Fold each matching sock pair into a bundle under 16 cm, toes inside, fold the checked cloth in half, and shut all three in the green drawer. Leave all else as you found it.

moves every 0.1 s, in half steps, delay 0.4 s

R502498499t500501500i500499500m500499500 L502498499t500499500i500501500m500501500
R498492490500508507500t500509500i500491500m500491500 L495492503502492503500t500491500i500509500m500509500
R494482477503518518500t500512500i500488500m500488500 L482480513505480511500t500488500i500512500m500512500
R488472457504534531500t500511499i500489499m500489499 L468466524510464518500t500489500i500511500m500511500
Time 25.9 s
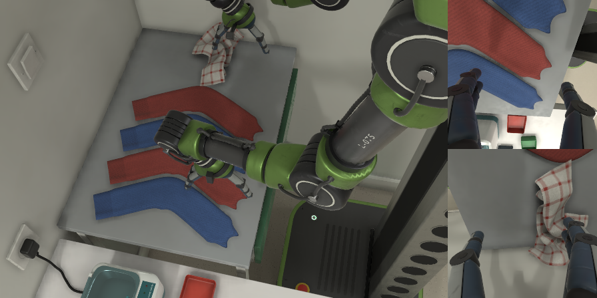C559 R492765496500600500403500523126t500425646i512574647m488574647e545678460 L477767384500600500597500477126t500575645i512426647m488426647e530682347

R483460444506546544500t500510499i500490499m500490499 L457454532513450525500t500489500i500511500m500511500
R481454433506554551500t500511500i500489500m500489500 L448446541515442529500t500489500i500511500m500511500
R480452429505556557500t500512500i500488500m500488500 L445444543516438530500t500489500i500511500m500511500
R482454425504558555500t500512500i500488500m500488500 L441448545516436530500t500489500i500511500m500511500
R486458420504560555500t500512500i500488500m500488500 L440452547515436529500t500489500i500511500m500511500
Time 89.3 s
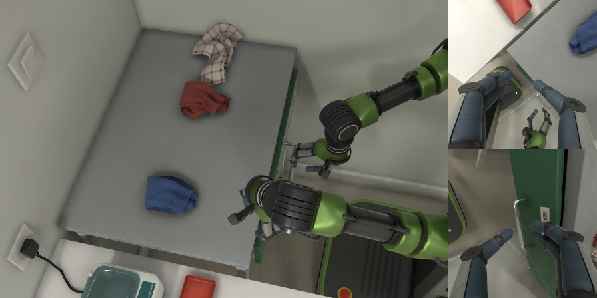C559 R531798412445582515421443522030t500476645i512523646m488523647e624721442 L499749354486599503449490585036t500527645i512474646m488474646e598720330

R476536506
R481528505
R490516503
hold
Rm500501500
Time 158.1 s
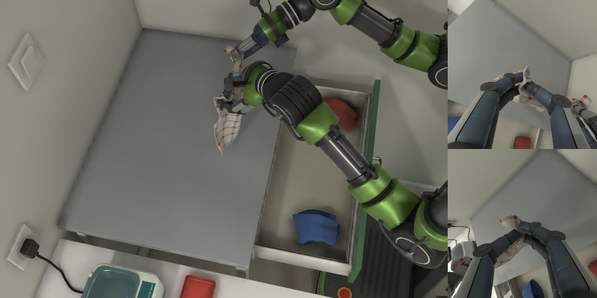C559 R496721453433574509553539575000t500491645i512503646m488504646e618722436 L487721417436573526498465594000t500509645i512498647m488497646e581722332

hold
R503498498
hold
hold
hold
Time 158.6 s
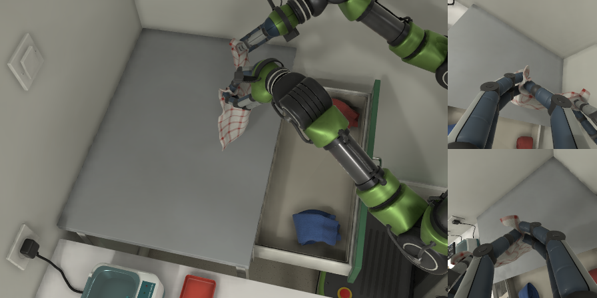C559 R497718454430571509550540577000t500491645i512503646m488504646e619722435 L488718418435570529503464593000t500509645i512498647m488497646e581722332

hold
L502498499
hold
hold
hold
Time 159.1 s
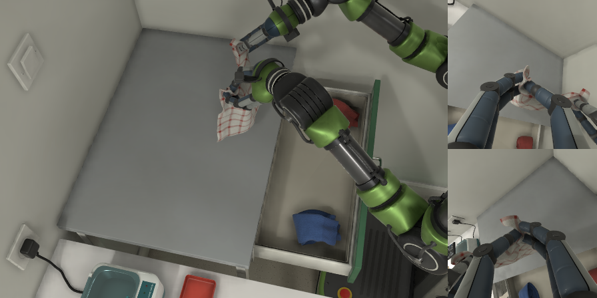C559 R497718454430571509550540577000t500491645i512503646m488504646e619722435 L488718418435570529503464593000t500509645i512498647m488497646e581722332

hold
hold
hold
hold
hold
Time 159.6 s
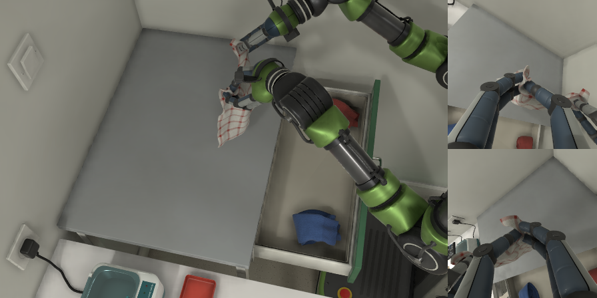C559 R497718454430571509550540577000t500491645i512503646m488504646e619722435 L488718418435570529503464593000t500509645i512498647m488497646e581722332

hold
R516518495502498499500 L518518494497502502500
R534538492504496499500 L535538490494504502500
R556564484508494497500 L556564484492508503500
R569578482510494497500 L569578482492510503500
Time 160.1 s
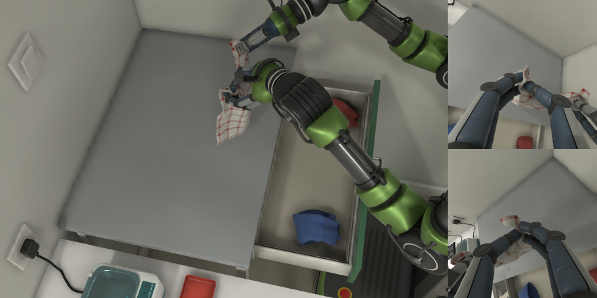C559 R497718454430571509550540577000t500491645i512503646m488504646e619722435 L488718418435570529503464593000t500509645i512498647m488497646e581722332

R578588480512494496500 L577590479492512503500
R578590480512492496500 L577594479491512502500
R575594480512492496500 L574596481491512502500
R569594482511492494500 L569596482491510502500
R559592485507496492500 L559592485
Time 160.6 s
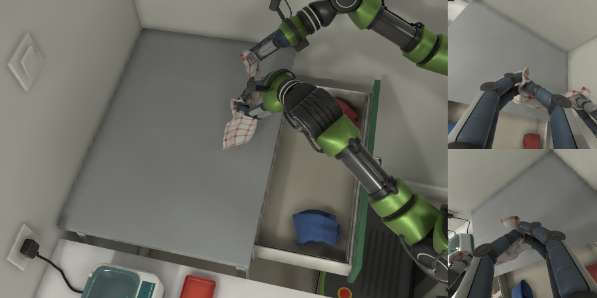C559 R508731451431572510547534581000t500491645i512503646m488504646e633719430 L499731415435570529509469595000t500509645i512498647m488497646e591721322

R549586488503498490500 L550588486499500498500
R544580489500502490500 L544582489502496496500
R547574489499504488500 L546576487502496493500
R556566487497506487500 L556568484499502488500
R565558483498506484500 L565558483495508484500
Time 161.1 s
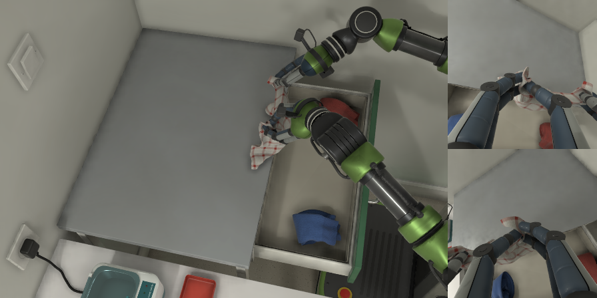C559 R521749448433573512545527585000t500491645i512503646m488504646e647714424 L512750412436571529515474595000t500509645i512498647m488497646e598718310

R574552481498508484500 L574550481491512482500
R578548480498508481500 L578546480488514479500
R578546480494508476500 L578546480487512477500
R575544483494504469500 L577544481488508474500
R572544482490502465500 L574544481488504471500
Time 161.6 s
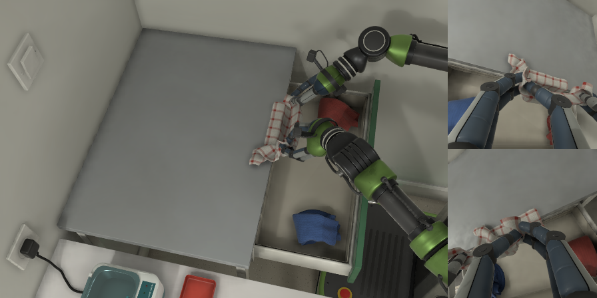C559 R532764445441580513550524583000t500491645i512503646m488504646e655710421 L524765409441576529513474596000t500509645i512498647m488497646e599716303

R571544483489502460500 L572544482487504470500
R571544483488502459500 L571544483488502469500
R569542485488502459500 L571544483488502469500
R560538486490500465500 L562540485489502473500
R547530489492500471500 L549530488491502479500
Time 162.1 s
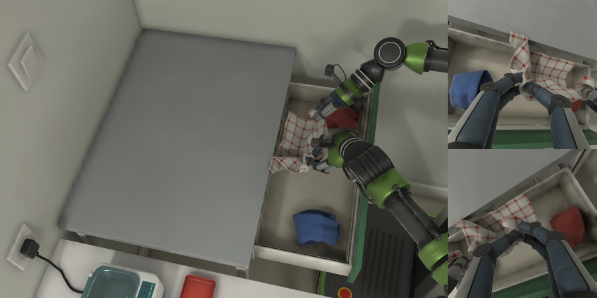C559 R551776440461592510558516580000t500491645i512503646m488504646e661707419 L542776404460588524515480597000t500509645i512498647m488497646e598714297

R528518494495500481500 L529518492
R513508497
hold
hold
hold
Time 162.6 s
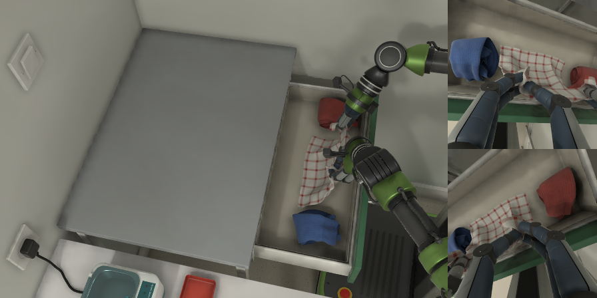C559 R563783437484599504561507579000t500491645i512503646m488504646e660707419 L554784401477595518513484598000t500509645i512498647m488497646e596714296

hold
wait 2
R500514497497508500500 L500514497501492494500
R502530496493516498500 L501530492503480490500
R501550492488524497500 L499548488506466485500
R498562491485530497500 L496558488508460481500
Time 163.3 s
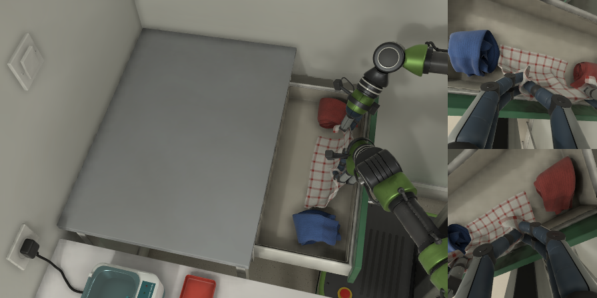C559 R564784437486599504561506579000t500491645i512503646m488504646e660707419 L555784401477596518513485598000t500509645i512498647m488497646e595714296

R491568495486534495500 L488564491505460481500
R483566498491534495500 L480564497499462483500
R472562504498532494500 L472560504493468485500
R468558507501528494500 L465556507489474486500
R463556508504526495500 L460554511487478487500
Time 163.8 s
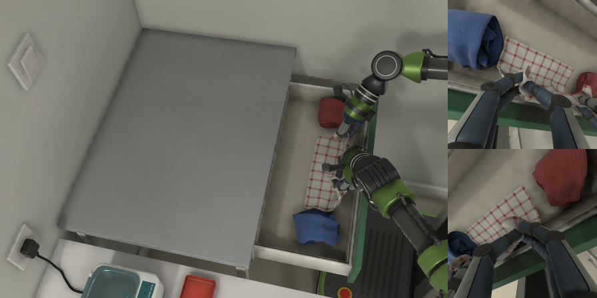C559 R563794435488599498574510566000t500491645i512503646m488504646e658709421 L554794399484597517490481598000t500509645i512498647m488497646e595714297

R463554508504524495500 L460554511486480488500
R469550506503518490500 L467550510485486487500
R476544506503512488500 L475544507485490487500
R482536503503506485500 L485536504486494488500
R490528503503502488500 L491528502487496490500
